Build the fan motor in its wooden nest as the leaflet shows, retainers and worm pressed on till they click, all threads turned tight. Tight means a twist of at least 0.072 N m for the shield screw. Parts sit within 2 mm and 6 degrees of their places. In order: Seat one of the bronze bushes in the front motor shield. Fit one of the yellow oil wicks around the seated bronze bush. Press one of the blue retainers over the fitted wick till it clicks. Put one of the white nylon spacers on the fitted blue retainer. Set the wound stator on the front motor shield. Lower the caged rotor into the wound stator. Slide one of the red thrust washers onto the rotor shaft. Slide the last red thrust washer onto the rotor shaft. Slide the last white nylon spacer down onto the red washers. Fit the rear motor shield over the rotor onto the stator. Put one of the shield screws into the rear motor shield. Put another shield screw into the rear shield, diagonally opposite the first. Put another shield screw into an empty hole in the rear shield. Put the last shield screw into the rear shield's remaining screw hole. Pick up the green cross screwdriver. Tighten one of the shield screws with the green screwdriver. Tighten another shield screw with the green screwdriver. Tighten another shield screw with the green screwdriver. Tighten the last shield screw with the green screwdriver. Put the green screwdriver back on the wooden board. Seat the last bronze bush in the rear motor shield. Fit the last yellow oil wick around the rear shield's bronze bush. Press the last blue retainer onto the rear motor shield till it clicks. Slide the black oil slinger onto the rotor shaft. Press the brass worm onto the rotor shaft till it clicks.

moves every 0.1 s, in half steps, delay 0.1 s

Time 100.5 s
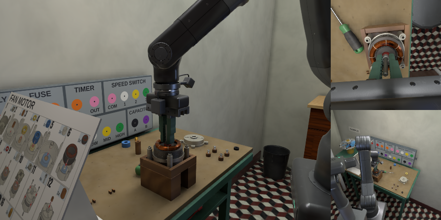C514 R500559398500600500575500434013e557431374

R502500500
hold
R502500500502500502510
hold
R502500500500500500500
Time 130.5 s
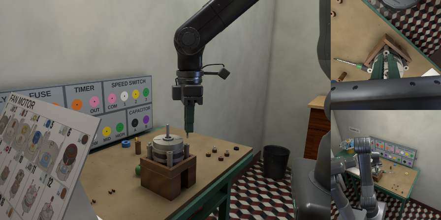C514 R514551399500600500506500400008e572425373

hold
hold
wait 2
R502500502
hold
hold
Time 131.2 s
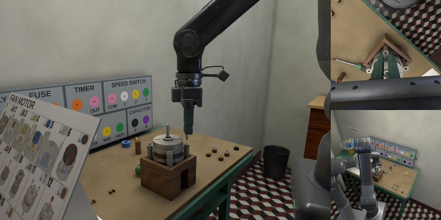C514 R514552399500600500506500400008e571425373

hold
R502506500
R502514502
R502516502
R502514500
R502512500
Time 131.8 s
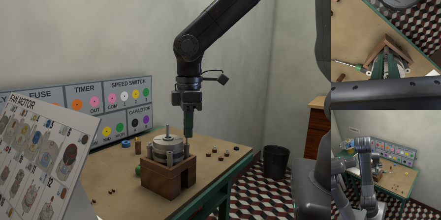C514 R514555399500600500506500400008e569426374

R502512500
hold
hold
hold
R502508500
R502514498500502500510
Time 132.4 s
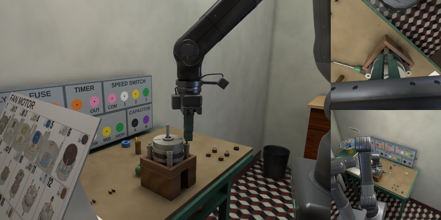C514 R514557399500600500506500400008e567427374

R502512500
R502504500500500500500
hold
hold
hold
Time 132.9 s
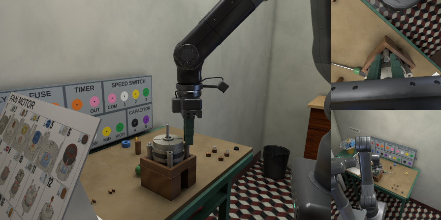C514 R514559399500600500505500400018e566428374

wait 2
R500482500
R502466500
R507462505500504500500
R514470514500510500508
R525488526500524500500
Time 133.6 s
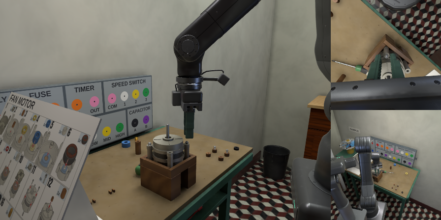C514 R514554399500600500504500400018e570426374

R533508537500538500500
R541520544500544500500
R542526546500544500500
R542528546500546500500
R540528546500548498500
